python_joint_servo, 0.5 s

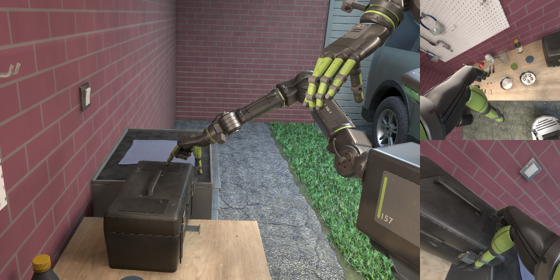R joints 14 124 -39 103 64 -18 66, 424 -619 200, 27 -15 -95, 84 -45 31, 70, tips 16 -21 120, 22 93 128, 6 36 72, -10 34 63, -21 38 54. L joints 156 7 -93 64 116 -103 59, 361 -14 559, 0 0 -100, -100 0 0, 96, tips 15 12 123, 21 -106 124, 4 -106 125, -13 -107 122, -28 -104 102. Torso joints 433. Camera 868 496 701, -42 -85 -32, -90 43 3
right.servo_j([0.241, 2.160, -0.686, 1.801, 1.112, -0.321, 1.146])
right.gripper.move(0.070)
right.move_thumb(0.016, -0.021, 0.120)
right.move_index(0.022, 0.093, 0.128)
right.move_middle(0.006, 0.036, 0.072)
right.move_ring(-0.010, 0.034, 0.063)
right.move_little(-0.021, 0.038, 0.054)
left.servo_j([2.721, 0.126, -1.628, 1.124, 2.025, -1.789, 1.036])
left.gripper.move(0.096)
left.move_thumb(0.015, 0.012, 0.123)
left.move_index(0.021, -0.106, 0.124)
left.move_middle(0.004, -0.106, 0.125)
left.move_ring(-0.013, -0.107, 0.122)
left.move_little(-0.028, -0.104, 0.102)
torso.move(0.433)

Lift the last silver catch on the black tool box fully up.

right.servo_j([0.259, 2.075, -0.663, 1.768, 1.017, -0.361, 1.176])
right.gripper.move(0.071)
right.move_index(0.021, 0.093, 0.127)
right.move_middle(0.006, 0.035, 0.072)
right.move_ring(-0.009, 0.034, 0.064)
right.move_little(-0.021, 0.037, 0.055)
left.servo_j([2.721, 0.124, -1.628, 1.121, 2.025, -1.790, 1.036])
